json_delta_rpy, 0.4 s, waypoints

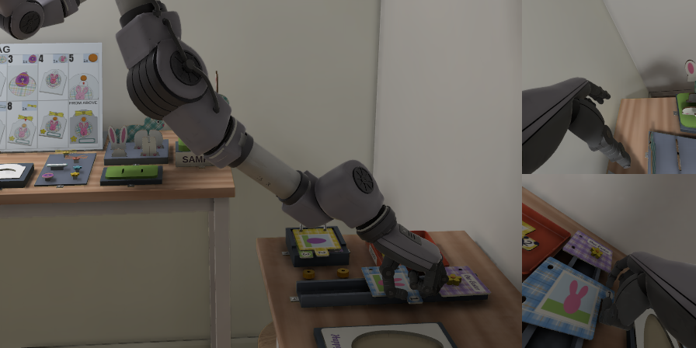R 327 -639 18, 4 -4 -100, 67 -74 6, 9, tips 15 28 109, 22 60 110, 5 44 69, -12 41 61, -27 38 56. L 593 425 282, 0 0 -100, -100 0 0, 96, tips 15 12 123, 26 -105 124, 5 -106 125, -16 -106 122, -40 -102 103. Base. Camera -656 -1325 609, 65 69 -31, 73 -68 0

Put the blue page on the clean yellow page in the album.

{"right": {"position": {"x": -0.2, "y": 7.2, "z": 30.3}, "grip": 0.00, "thumb": {"thumb_x": 0.0, "thumb_y": 2.4, "thumb_z": -0.8}, "index": {"index_x": -0.8, "index_y": -2.3, "index_z": -1.2}, "middle": {"middle_x": 0.0, "middle_y": 0.0, "middle_z": -0.2}, "ring": {"ring_x": 0.1, "ring_y": 0.0, "ring_z": 0.4}, "little": {"little_x": 0.2, "little_y": 0.0, "little_z": 0.0}}, "left": {"position": {"x": 0.0, "y": 0.0, "z": -0.5}}, "base": {"forward": 0.0, "left": -0.1, "turn_left": 0.0}}
